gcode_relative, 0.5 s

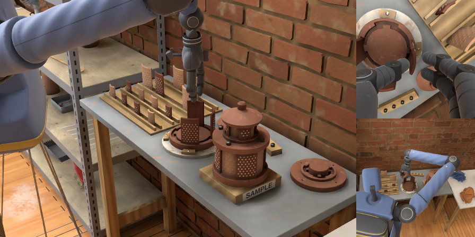R 669 -91 153, 4 8 -100, 36 93 9, 20, tips 0 -22 177, 15 20 178, -15 21 178. Base. Camera 331 -1576 826, 16 88 -45, 98 -20 -3

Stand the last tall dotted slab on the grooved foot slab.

G91 G1 X-17.2 Y77.0 Z31.6 A-0.5 B0.2 C31.8 S20.0
